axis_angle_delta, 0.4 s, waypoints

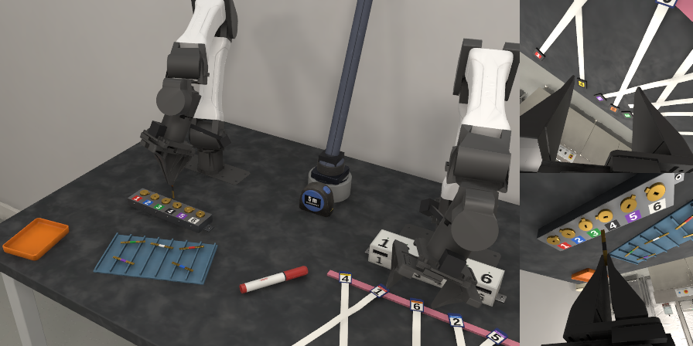R 263 -251 88, 48 -15 -87, 29 96 0, 4. L 352 314 111, 34 -23 -91, -30 89 -34, 75. Camera 1073 480 749, -73 -46 -51, -53 85 0

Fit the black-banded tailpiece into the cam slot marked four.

right position: -0.1 0.6 -0.3; rotation: 0.10 -0.15 -0.98 2.8; gripper: 0.0
